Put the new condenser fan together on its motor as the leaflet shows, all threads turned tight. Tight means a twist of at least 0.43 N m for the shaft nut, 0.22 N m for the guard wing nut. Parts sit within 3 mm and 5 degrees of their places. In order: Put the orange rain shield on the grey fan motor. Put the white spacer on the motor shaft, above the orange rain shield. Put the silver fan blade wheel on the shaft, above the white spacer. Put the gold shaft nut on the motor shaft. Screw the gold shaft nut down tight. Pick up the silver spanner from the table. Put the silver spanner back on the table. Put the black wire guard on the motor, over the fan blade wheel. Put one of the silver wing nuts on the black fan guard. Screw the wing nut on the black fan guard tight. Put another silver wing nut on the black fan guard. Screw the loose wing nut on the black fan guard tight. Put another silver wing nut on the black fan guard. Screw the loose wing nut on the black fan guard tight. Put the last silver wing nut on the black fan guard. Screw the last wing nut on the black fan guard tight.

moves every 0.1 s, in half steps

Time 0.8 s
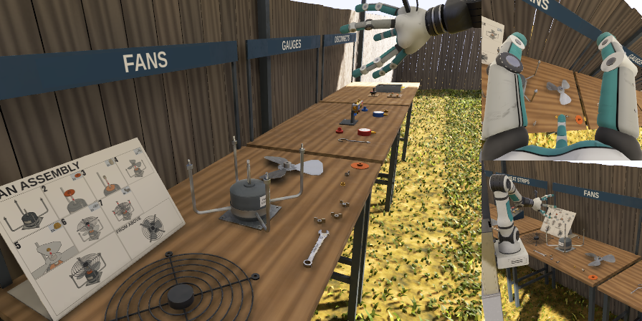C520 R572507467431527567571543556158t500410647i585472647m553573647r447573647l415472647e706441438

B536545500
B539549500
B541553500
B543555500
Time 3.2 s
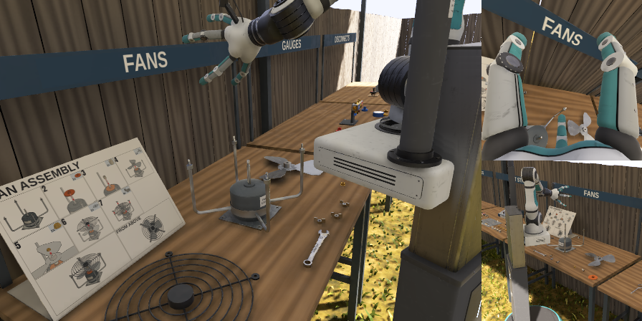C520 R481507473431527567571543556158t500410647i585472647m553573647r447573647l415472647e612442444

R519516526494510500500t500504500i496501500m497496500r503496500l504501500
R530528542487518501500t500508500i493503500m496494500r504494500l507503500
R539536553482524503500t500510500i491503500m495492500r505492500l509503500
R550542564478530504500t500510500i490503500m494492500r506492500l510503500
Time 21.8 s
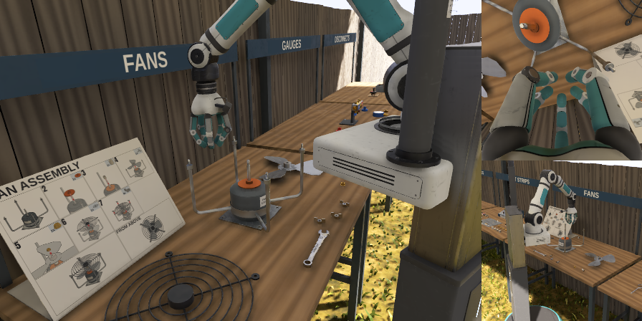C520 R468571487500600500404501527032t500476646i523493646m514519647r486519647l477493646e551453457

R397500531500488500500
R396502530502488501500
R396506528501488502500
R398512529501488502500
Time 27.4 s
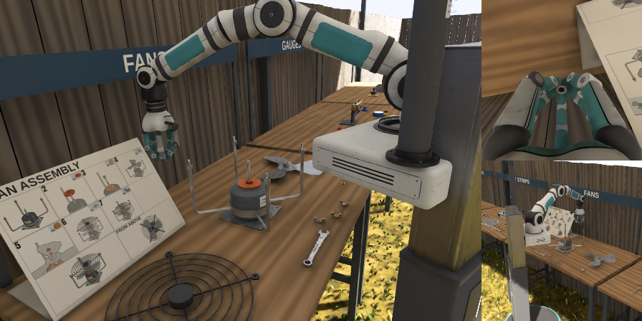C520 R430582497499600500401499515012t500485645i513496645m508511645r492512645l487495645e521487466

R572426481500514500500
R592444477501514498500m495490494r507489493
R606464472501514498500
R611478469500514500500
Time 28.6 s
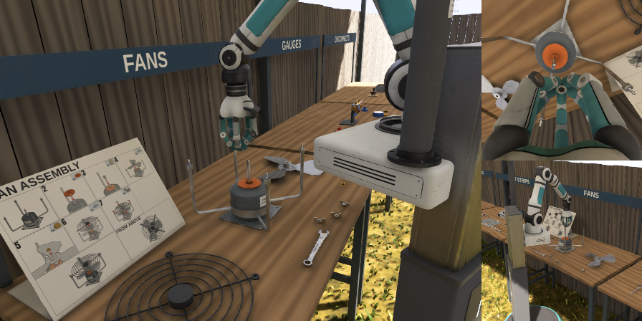C520 R493573480500600500409500542012t500485645i513495645m508511645r491511645l487495645e566445452

R547520489
R524520495
R509512496
hold
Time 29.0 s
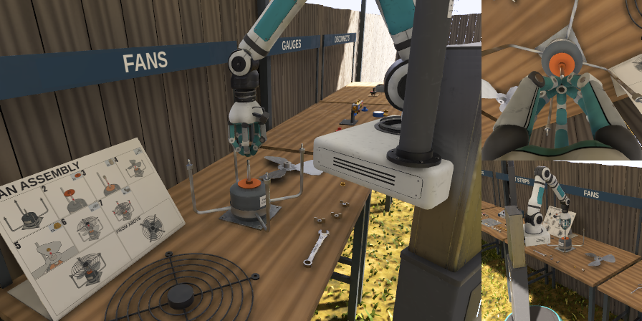C520 R498577479500600500409500542012t500485645i513495645m508511645r491511645l487495645e568445452

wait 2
R502500501
R501506502
R499510502
R499510502
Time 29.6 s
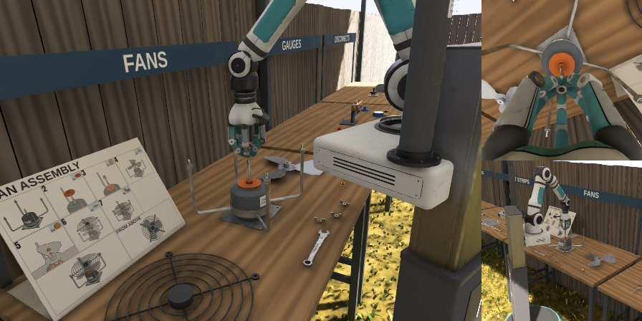C520 R498578479500600500409500542012t500485645i513495645m508511645r491511645l487495645e566445452

R502510501
R504510499
R504510499
R502510499
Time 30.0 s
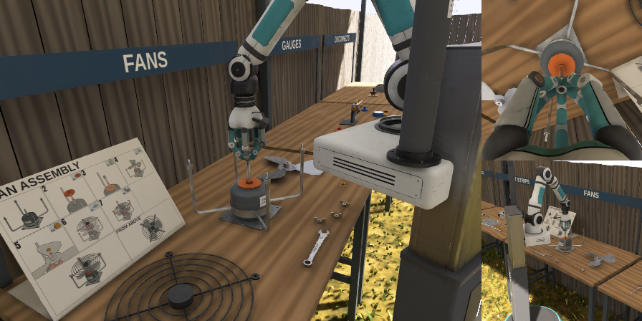C520 R497581479500600500409500542012t500485645i513495645m508511645r491511645l487495645e565446453

R502510501
R502510501
R502508501
R502508499
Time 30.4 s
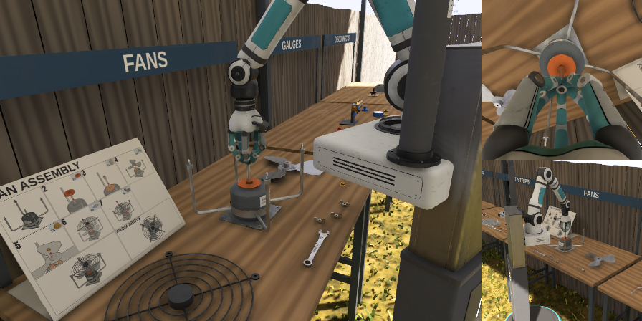C520 R497583479500600500409500542012t500485645i513495645m508511645r491511645l487495645e563447454

R504508499
R504508499
hold
R502502501
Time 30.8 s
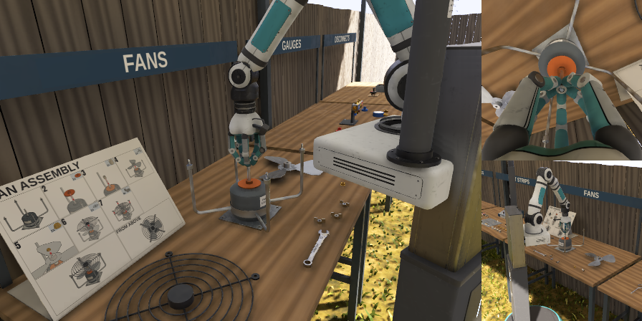C520 R497585479500600500409500542012t500485645i513495645m508511645r491511645l487495645e562447454

Ri488506493r507488492
hold
hold
hold
hold
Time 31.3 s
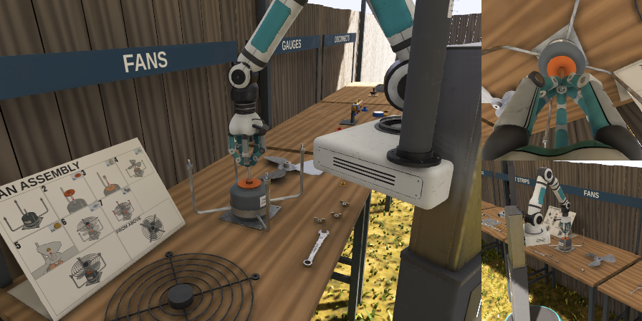C520 R497585479500600500409500542012t500485645i513496646m508511645r491511645l487495645e562447454

hold
hold
R502514501
R502530501
R502540501
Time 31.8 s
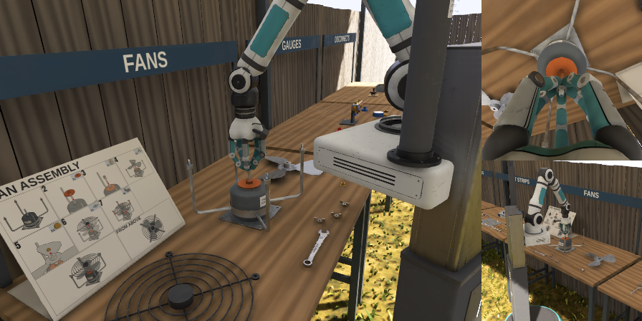C520 R497590479500600500409500542012t500485645i513496646m508511645r491511645l487495645e559448455

R502540501
R502534501
R502526501i487506492m495491495l512504493
R504516501
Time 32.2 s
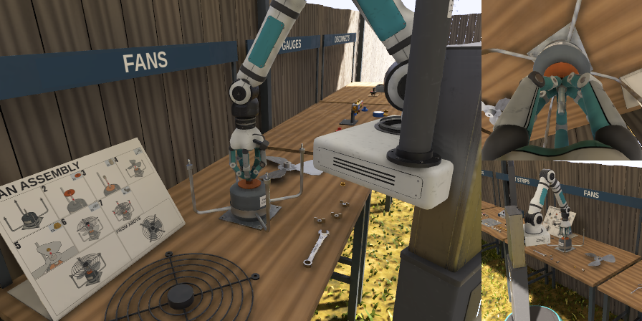C520 R497597479500600500409500542012t500485645i513496646m508511645r491511645l487495645e554451457

R502508501
hold
hold
R502498501
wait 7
Rt500508496i487505492r507489493l511504493
Rt500504498i494502497m498496498r504495497l506502497
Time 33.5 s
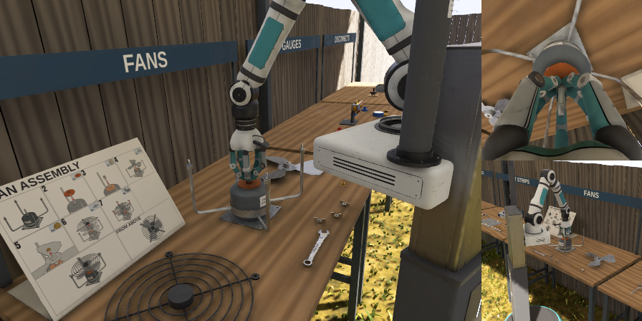C520 R497597479500600500409500542012t500485646i513495646m508511645r491511645l487495645e553452457

R502500501t500500499i500501500m500500501r500499500l500500501
R504502501t500499500i501500500m500501500r499500500l499500500
Rm501501500r499501500
Rt500499500i501500499l499500499
Rt500499500i501500500m501501500r499501500l498500500
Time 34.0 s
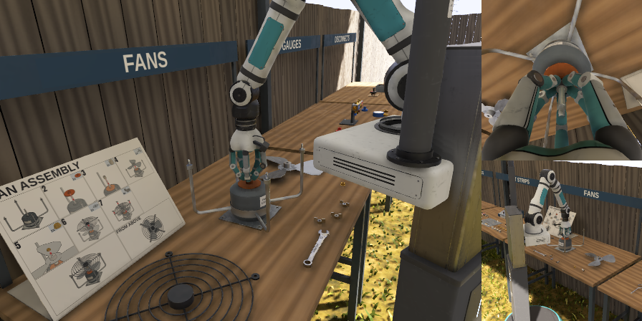C520 R497597479500600500409500542016t500483646i515495646m509513646r490512646l485495645e553452458

Rt500497500i503499500m502502500r498502500l497499500
hold
R502498499t500499500
Rt500499500i502500500m501502500r499502500l498499500
Rm501502501r499502501l498500501
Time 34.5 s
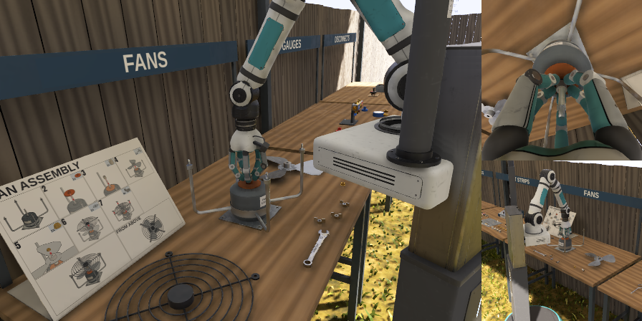C520 R497597479500600500409500542022t500481646i518494646m511515646r488515646l482494645e553452458

Rt500498501i502500501m501502501r499502501l498500501
Rm501502501r499502501l498500501
R502496501
R502484501t500496500i504498500m503504500r498504500l496499500
R504466499t500493500i507497500m504506500r496506500l493498500
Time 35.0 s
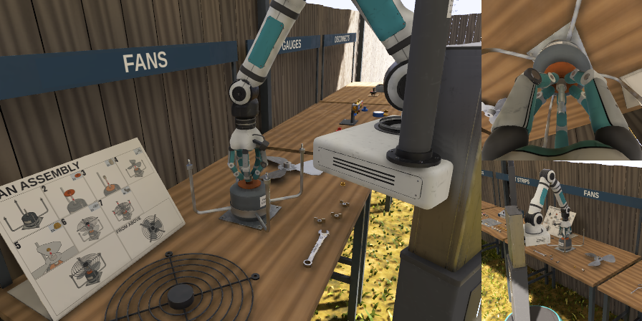C520 R497595479500600500409500542029t500477647i521493647m513518647r487518647l479493646e554451457

R504444499t500491500i509497500m506508500r495508500l491497500
R502424499m504506500
R503416503r497504500
R507418510
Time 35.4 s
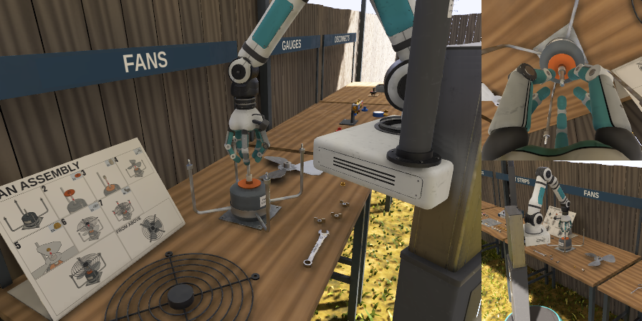C520 R498580479500600500409500542045t500469647i529491647m518525647r482525647l471491646e564446453

R515438527
R525462549500502500500
R535482573
R543494589
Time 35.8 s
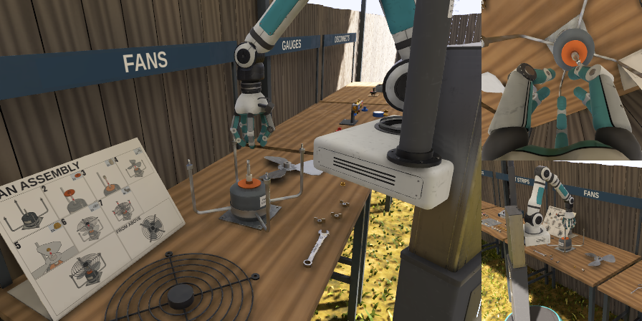C520 R503573491500600500410500543045t500469647i529491647m518525647r482525647l471491646e571444454

R547498599
R550500602
R552500602
R550498602
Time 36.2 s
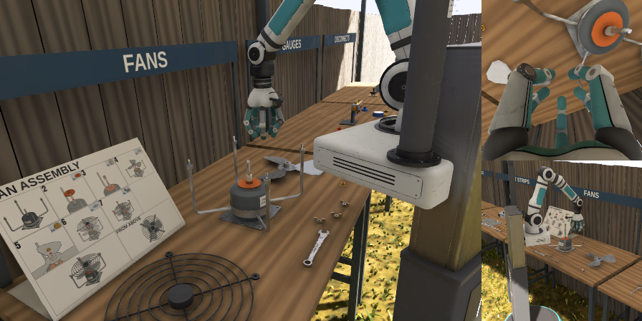C520 R512573510500600499410500543046t500469647i529491647m518525647r482525647l471491646e572445460

R550498600
R550500600
R550500602
R550502602
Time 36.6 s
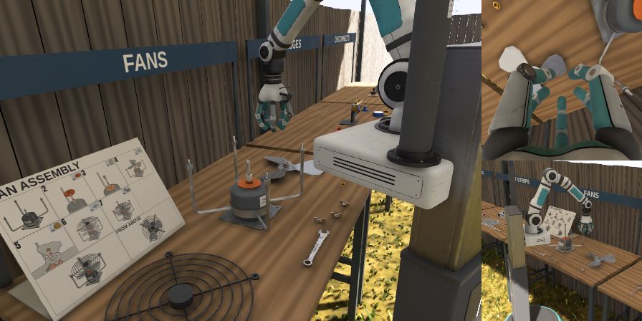C520 R523573535500600499410500543046t500469647i529491647m518525647r482525647l471491646e572447469

R550510600
R549522597
R547540590
R543558583
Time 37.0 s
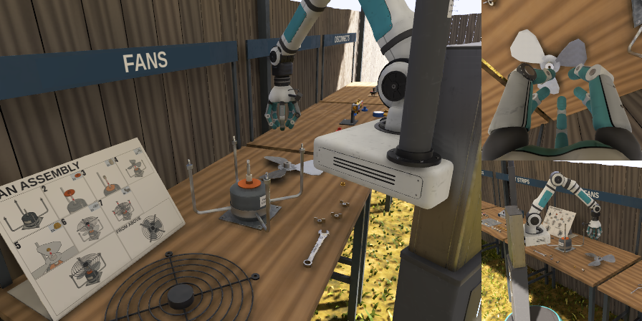C520 R533580555500600499410500543046t500469647i529491647m518525647r482525647l471491646e572453482

R534578568
R525592551
R518600532
R512604518
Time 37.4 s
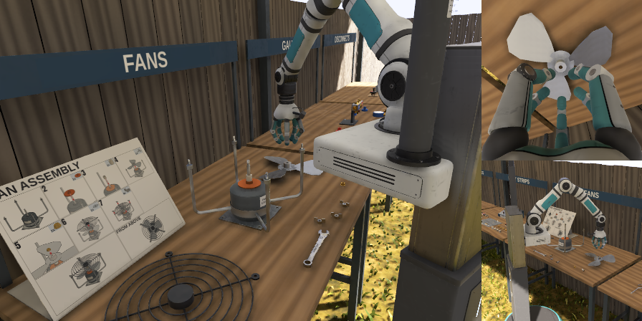C520 R538600565500600499410500543046t500469647i529491647m518525647r482525647l471491646e569465497

R507594506
R502578501
R501556498
R501536498
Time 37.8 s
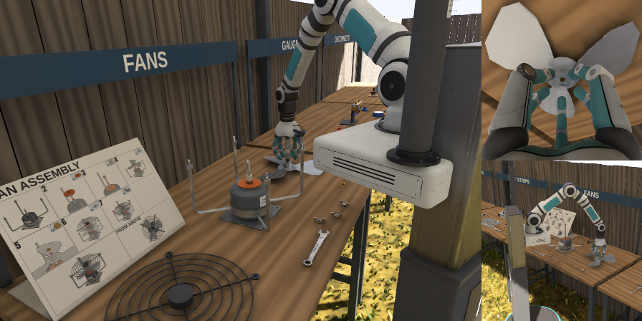C520 R538614566500600500410500543046t500469647i529491647m518525647r482525647l471491646e566474505

R502518499
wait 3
R501498498
hold
R499498498
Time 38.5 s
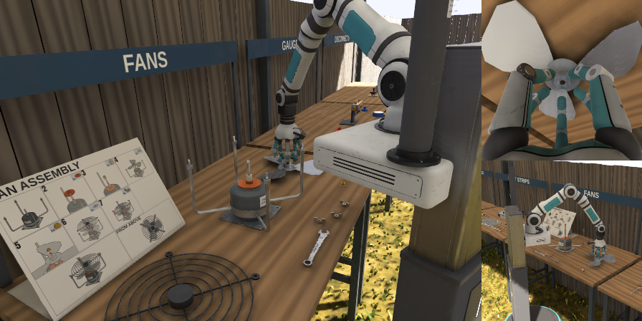C520 R538617566500600500410500543046t500469647i529491647m518525647r482525647l471491646e565476506

hold
hold
R502500499
R502506499
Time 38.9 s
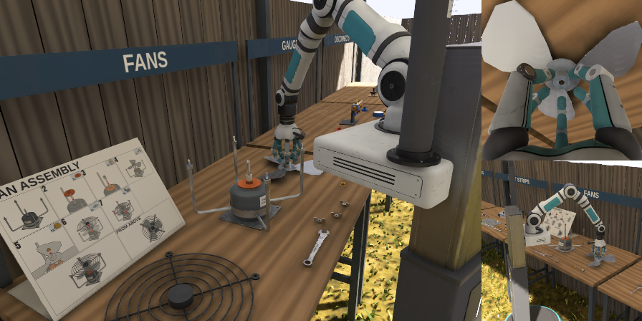C520 R538617566500600500410500543046t500469647i529491647m518525647r482525647l471491646e565476506

R502512499
R502520499
R502524499t500502500i498501500m499499500r501499500l501500500
R501520498t500505500i495502500m497496500r503496500l505501500
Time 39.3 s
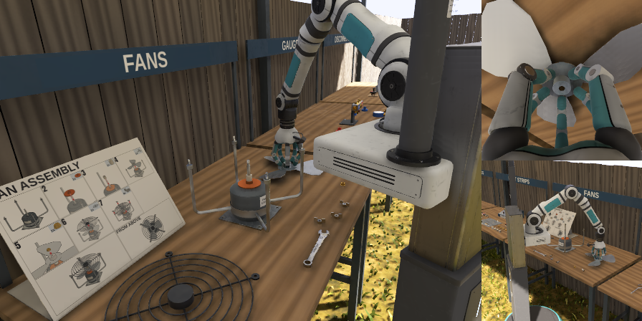C520 R538622565500600500410500543044t500470647i529491647m518524647r482525647l471491646e565478508

R501512498t500505500m495493500r505493500l508503500
Rt500505500i495501500m497496500r503496500l504502500
Rt500505500i495501500m497496500r503496500l505502500
Rt500505500i495501500m498496500r503496500l504501500
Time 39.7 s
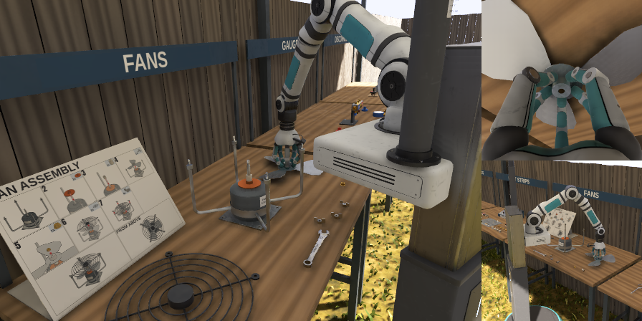C520 R538623565500600500410500543031t500477647i523493647m514519647r486519647l477493647e564479509

Rt500504499i494502498m496495498r504495498l506502498
Rt500508495i487504493m492488493r508488493l514504493
Rt500507496i489504494m493491494r507490494l511504494
Rt500506497i491503495m494492495r506492495l510503495
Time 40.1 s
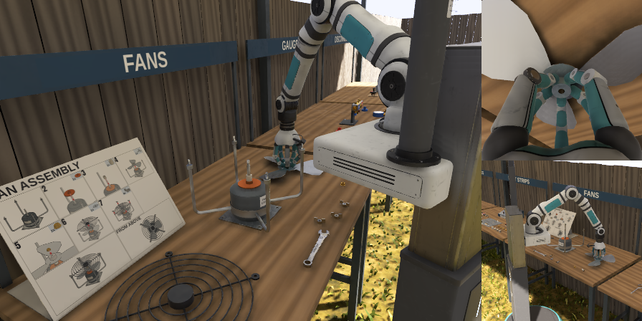C520 R538623565500600500410500543026t500479646i520493646m512516646r487517646l480494646e564479509

Rt500508497i488504494m493490494r508490494l513504494
Rt500509496i487505493m492489493r509488493l514504493
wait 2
Ri488505493m492490493r508490493l513503493
Rt500508496i488505494m492491494
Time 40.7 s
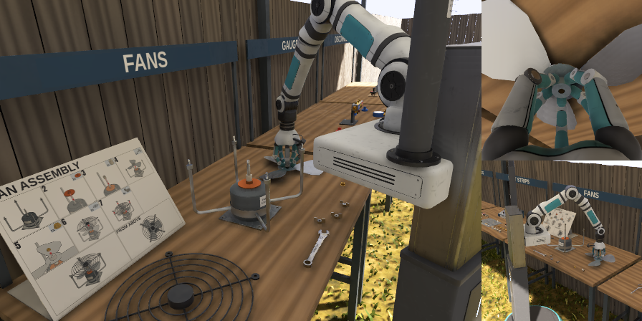C520 R538623565500600500410500543025t500479646i520493646m512516646r487517646l480494646e564479509

Rt500507496r508490494l512503494
R504496501i489504494m493491495
hold
Rt500508496i488505493m492490494l513503493
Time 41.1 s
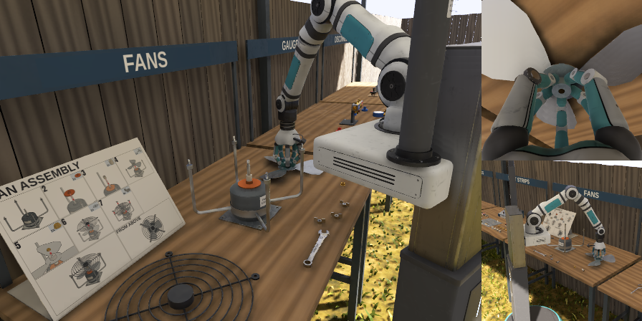C520 R538623566500600500410500543025t500479646i520493646m512516646r487517646l480494646e564479509

R501498498i487505493m492490493r509489493
R501496498m492489493l514504493
R501478498
R502456499t500509496
R502430499500494500500
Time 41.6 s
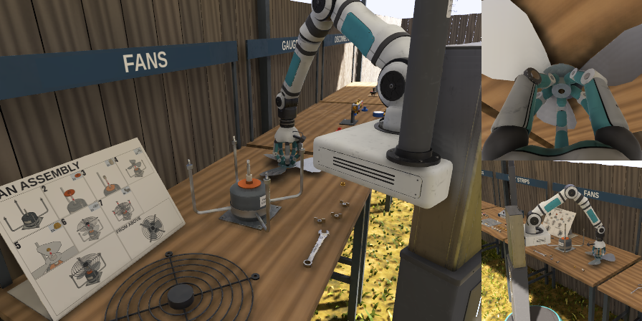C520 R538619565500600500410500543025t500479646i520493646m512516646r487517646l480494646e565477507

R502410499500490500500t500509495i486505492m491489493r509488492l515504492
R501396498500484500500t500511494i484506491m490487491r511486490l517504490
R501388498500478500500t500512493i483506490m489486490r512485489l519505489
R498384493500474500500i482507489m488485489r512484489l520505489
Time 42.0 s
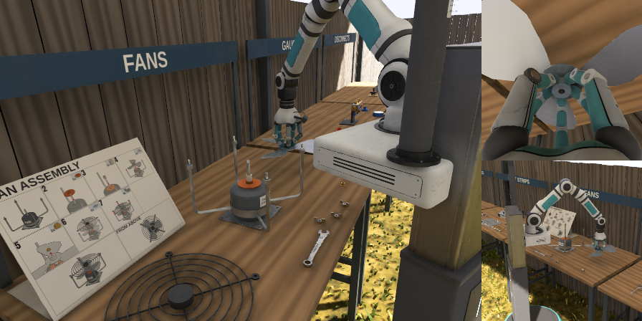C520 R538598565500600500405500532025t500480645i520493646m512516646r488517646l480494646e569465498

R494386484500472500500t500513493i481507489m488484489
R489392468500470500500r513483488l520505488
R480398453498468499500
R471414433498466499500
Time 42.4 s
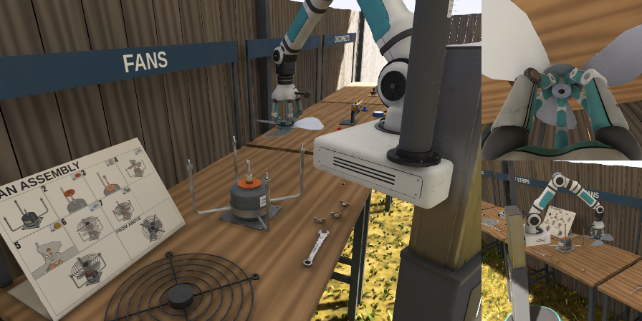C520 R535575559500600500401500511024t500480645i520493646m512516646r488517646l480494646e573454484

R464430421500466500500
R460450407500466500500
R455466402498464499500
R455484397498464499500
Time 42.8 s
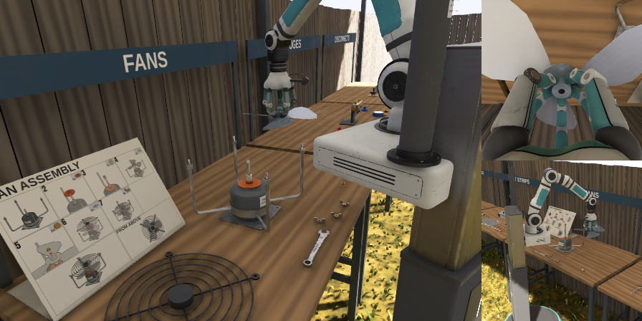C520 R527564540500600501401500485024t500480645i520493646m512516646r488517646l481494646e575447469

R455494397498464501500
R455498396499466502500
R455498396500466500500
R455498396498466499500
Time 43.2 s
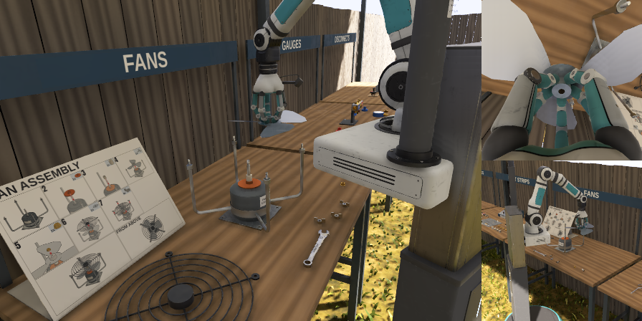C520 R516563518500600501408501460024t500480645i520493646m512516646r488517646l481494646e577443459

R455498397498468501500
R455500397498470501500
R455504396499472502500
R457512398499474502500i481508488r513484488l521504488
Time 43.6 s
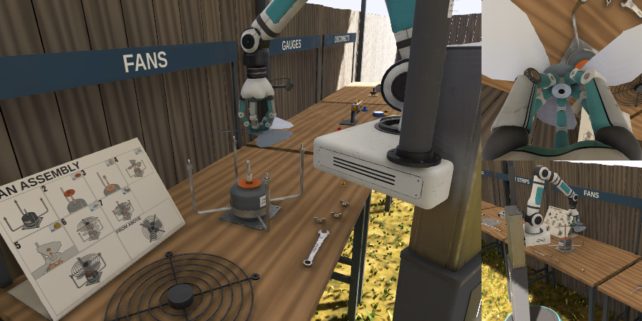C520 R506564496500600501420501440024t500480645i520493646m512516646r488517646l481494646e577442452

R459520405498476501500
R467530426498482499500
R478538448498488499500
R489534472
